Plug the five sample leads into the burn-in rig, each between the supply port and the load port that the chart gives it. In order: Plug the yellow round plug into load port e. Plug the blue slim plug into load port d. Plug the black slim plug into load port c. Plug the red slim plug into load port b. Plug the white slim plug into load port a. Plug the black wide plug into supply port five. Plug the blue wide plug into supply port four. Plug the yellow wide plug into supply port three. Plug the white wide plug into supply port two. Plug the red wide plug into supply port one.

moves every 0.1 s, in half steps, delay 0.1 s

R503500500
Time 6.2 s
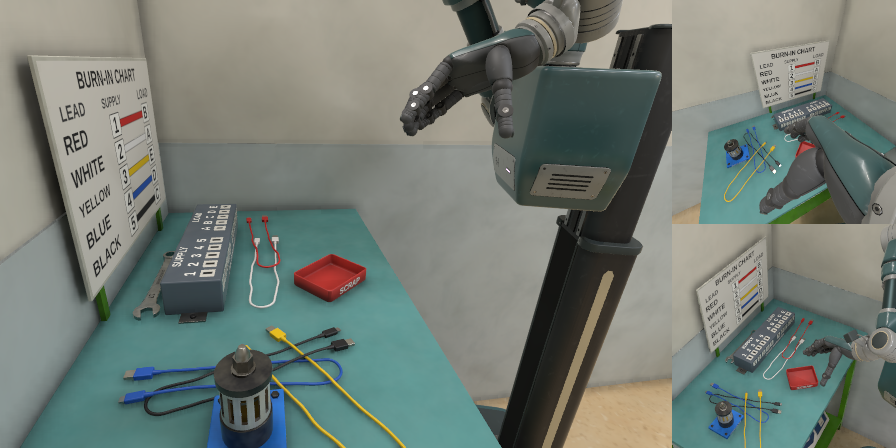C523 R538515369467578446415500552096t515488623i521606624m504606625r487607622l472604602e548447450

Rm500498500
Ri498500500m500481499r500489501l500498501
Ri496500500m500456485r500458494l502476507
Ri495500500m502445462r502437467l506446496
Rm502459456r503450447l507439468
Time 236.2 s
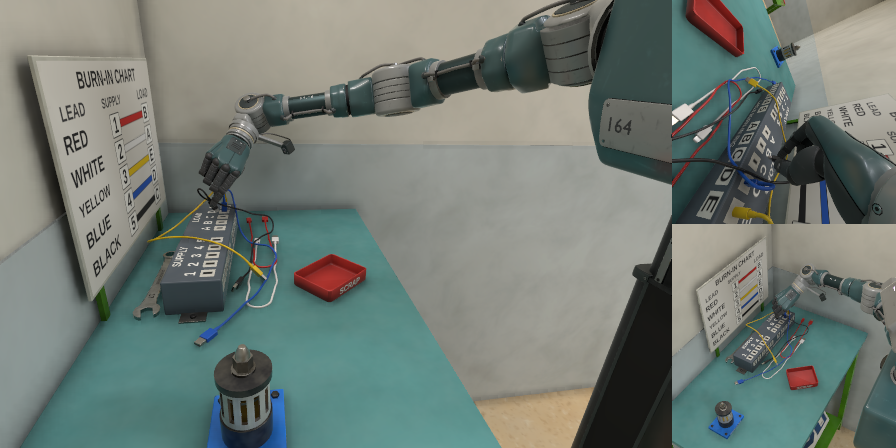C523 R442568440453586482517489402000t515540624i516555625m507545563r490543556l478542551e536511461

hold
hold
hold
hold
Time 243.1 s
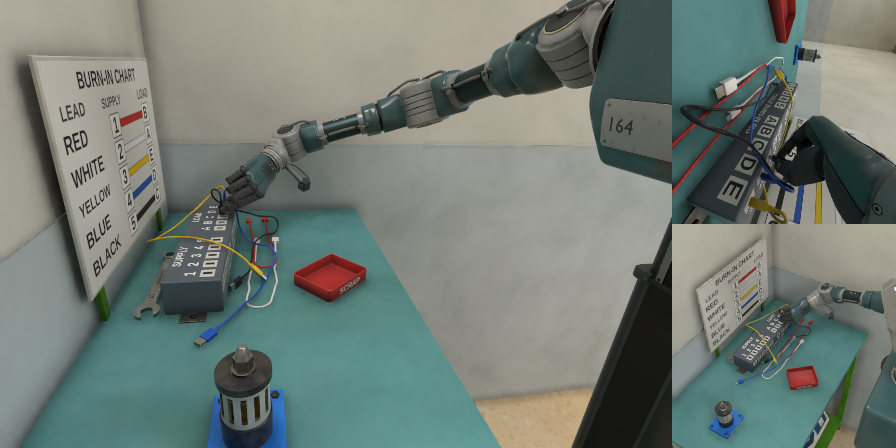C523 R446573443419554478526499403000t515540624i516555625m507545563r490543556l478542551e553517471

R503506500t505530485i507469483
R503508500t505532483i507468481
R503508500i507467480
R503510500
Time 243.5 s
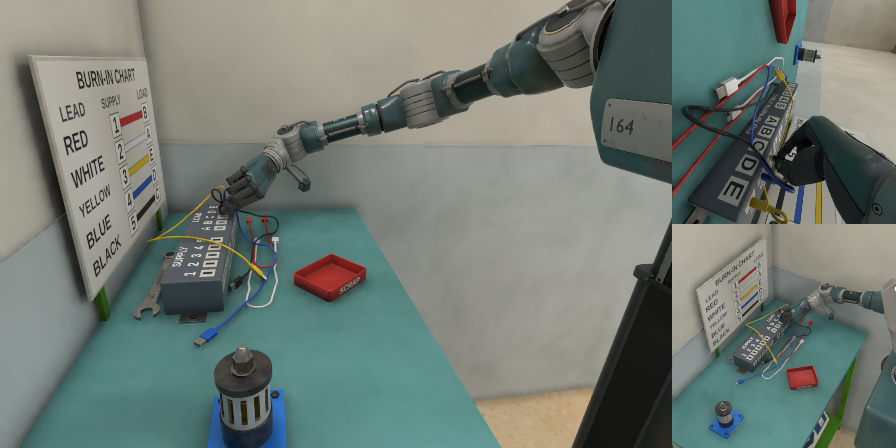C523 R446573443418553478526499403000t514541623i516555625m507545563r490543556l478542551e553518471

R502512501
R502514501
R502514501
R502516501t508531484i507467481
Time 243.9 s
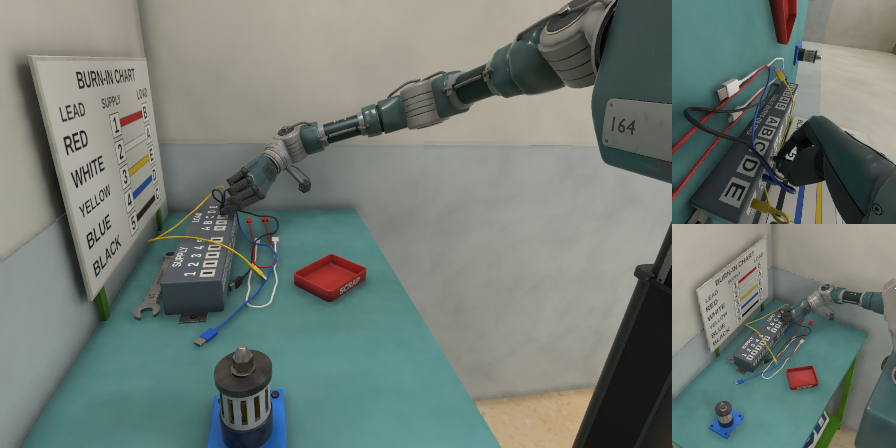C523 R447574443418553477526499403000t513541623i516556625m507545563r490543556l478542551e553518471

hold
hold
R497514503
hold
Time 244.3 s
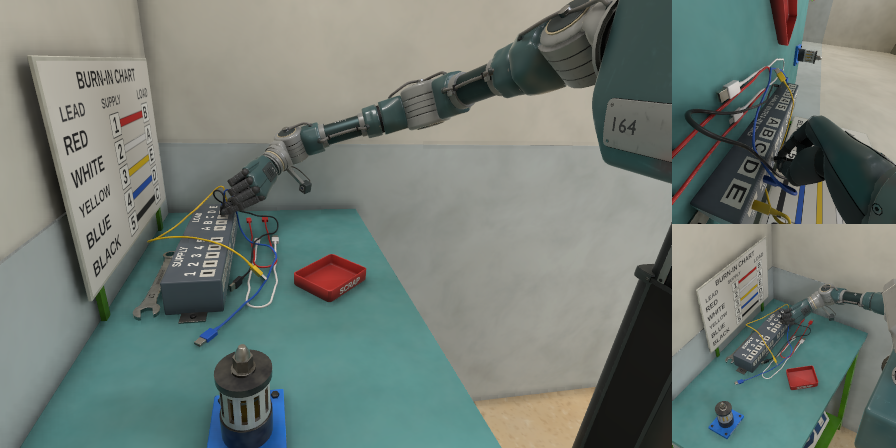C523 R447574443418553477526499403000t512542623i516556625m507545563r490543556l478542551e553518471

Rt510529485
hold
hold
hold
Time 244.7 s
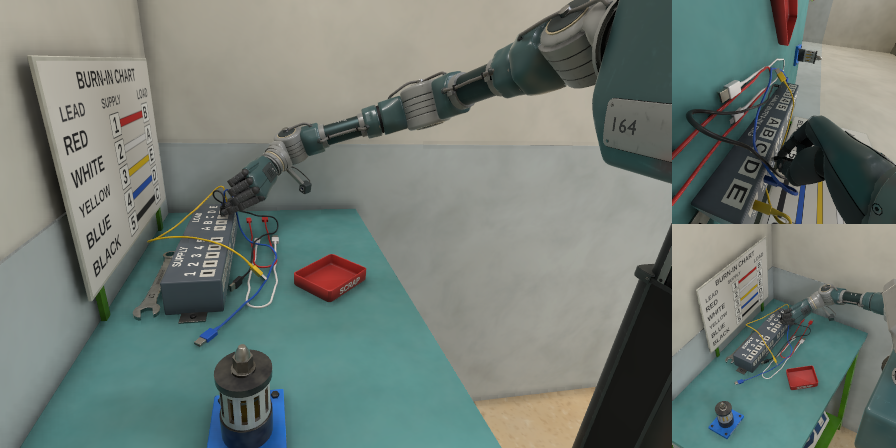C523 R447574443418553477526498403000t512542623i516556625m507545563r490543556l478542551e553519471

R496512505
R495512506
R494512508
R495514506
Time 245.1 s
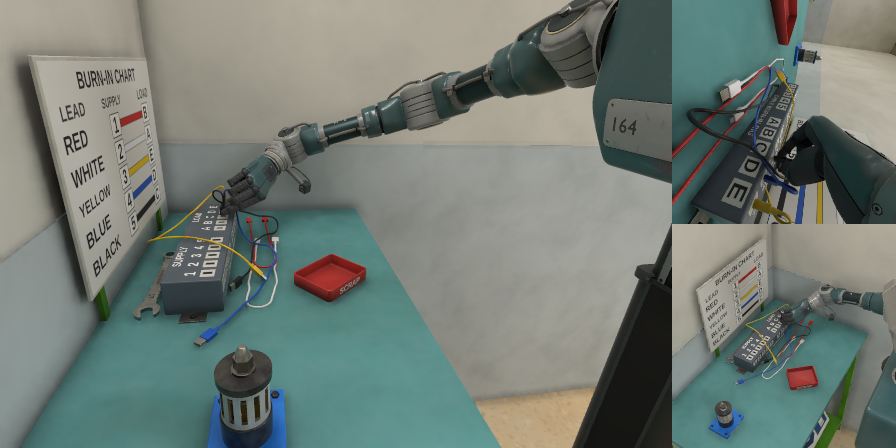C523 R447574443418553477526498404000t513542623i516556625m507545563r490543556l478542551e552519470

R495516506t511529485
R496520507
Rt506531483
hold
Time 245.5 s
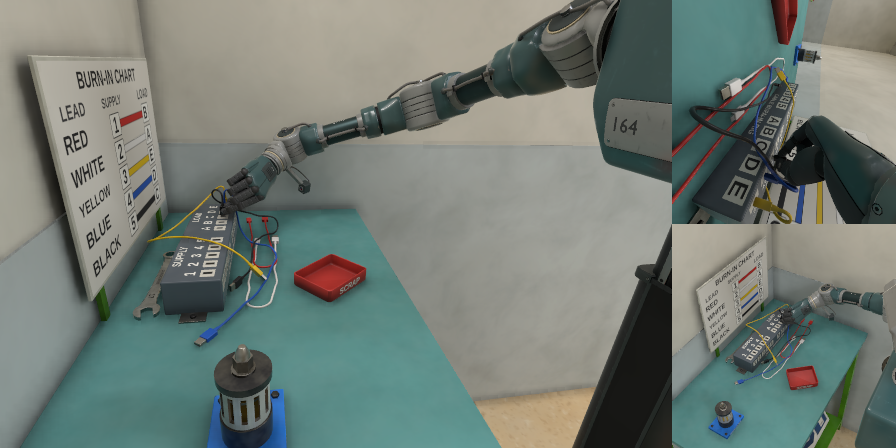C523 R446574444418553477526498404000t514542623i516556625m507545563r490543556l478542551e552519470

R496520505
hold
hold
hold
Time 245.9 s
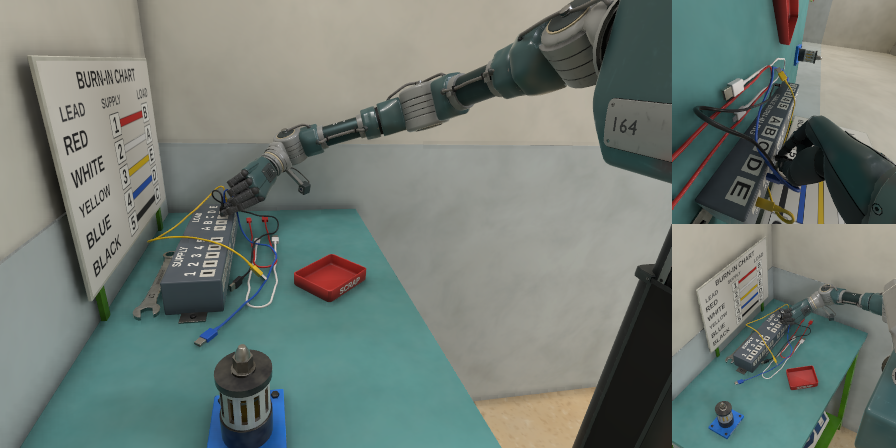C523 R446575444418553477526498404000t511544622i516558626m507545563r490543556l478542551e552519470

R497516503
R497514503
R499514504
hold
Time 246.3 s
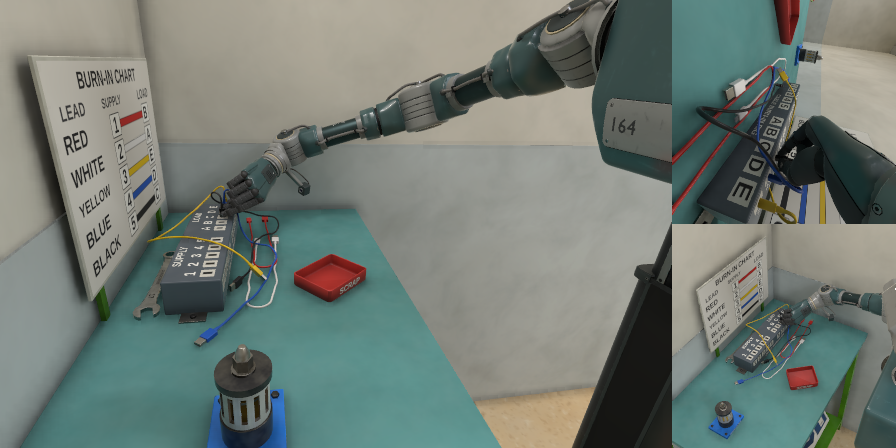C523 R446576444419553477526498404000t511544622i516558626m507545563r490543556l478542551e552520470

R499516504
hold
R499518504
hold
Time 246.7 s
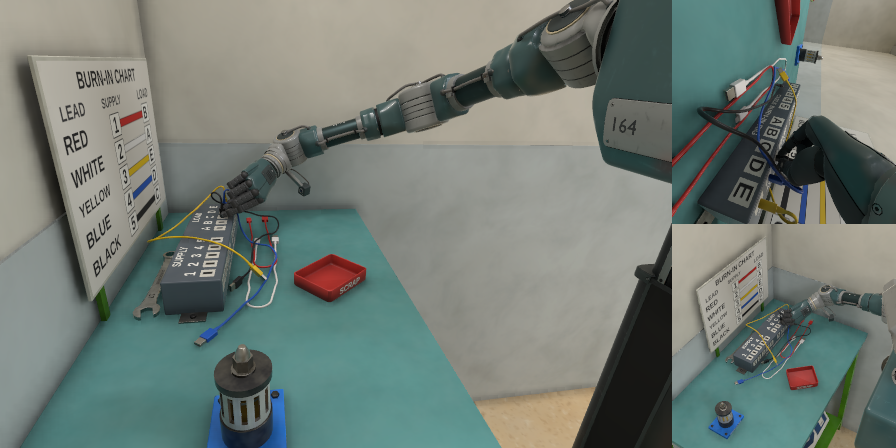C523 R446576444418553477526498404000t510544622i516558626m507545563r490543556l478542551e552520470

Rt510528485
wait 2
R500510503t505515494i503481492
R501502498t499500500i500499500
R501500498t500499500i500501500
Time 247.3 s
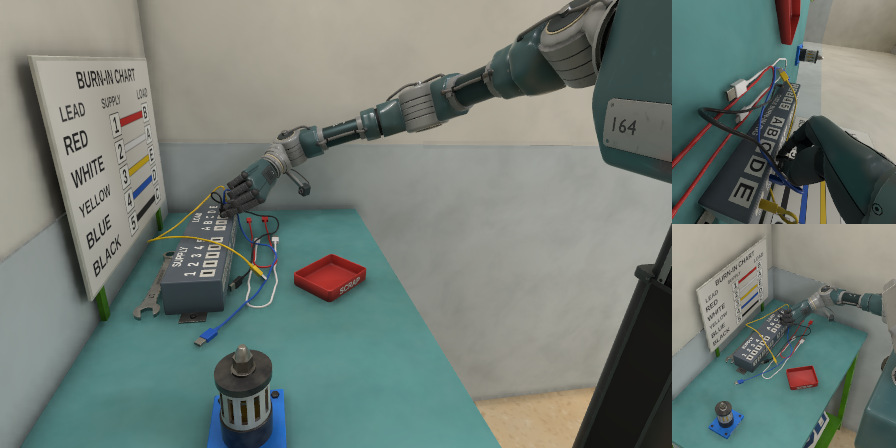C523 R446576444418553477526498403000t510544622i516559626m507545563r490543556l478542551e552520470

R503498497503500500500t500498500i500501500
R508494496t501498500i500501500
R517492496t501498500i500502500
R527490496t501498499i500502499
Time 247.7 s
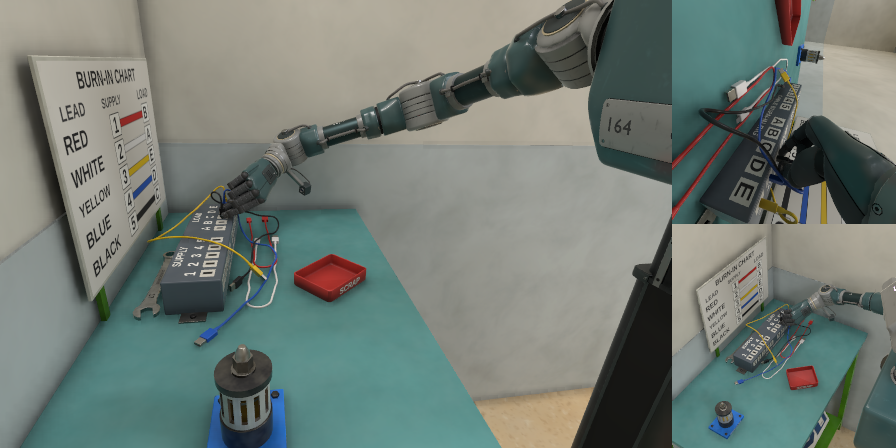C523 R447576444419554478526499403000t509541622i515561626m507545563r490543556l478542551e553519471

R538486495t501498499
R549476491500500497500t501497500m500500501r500499501l500500501
R557468488501500493500t503496502i500499500m500499505r500498504
R557458482503500487500t504495502m500499504r500499503l501498505
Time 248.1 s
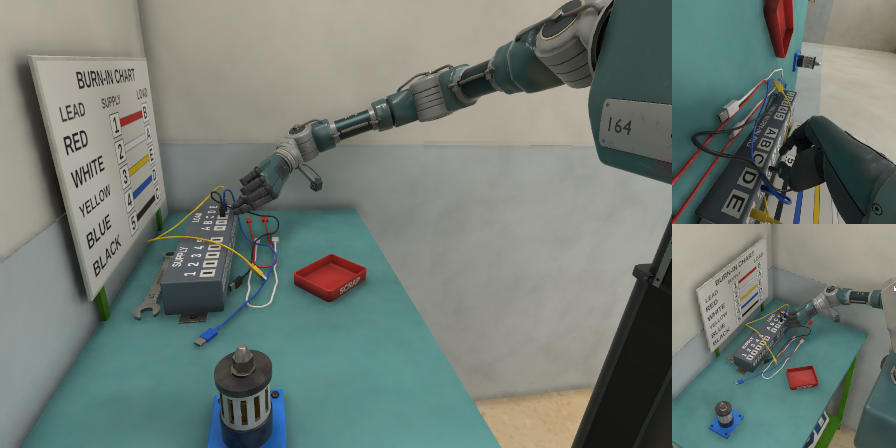C523 R455572443420555478526499403001t510538622i515563625m507545563r490542557l478542552e560514476

R551452480503498484500t503496502m500499507r500499506l500499503
R538456480503498484500t502497501r500499505l501497504
R526466485502500486500m499501504r500500504l501498503
R512482492501500490500m500500502r500500502l501499503
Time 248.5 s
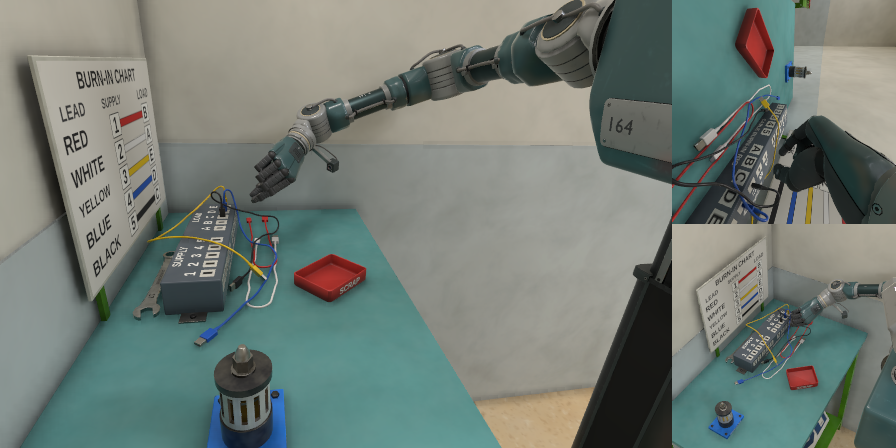C523 R465564439426564480525499403005t514533624i516562625m507543571r490540563l479539556e566502481

R505494497m500500502r500500502
Rm500500502
Rm500500502l500500501
Rr500500501
Rt500495502i499506502
Rt500482503i498521502
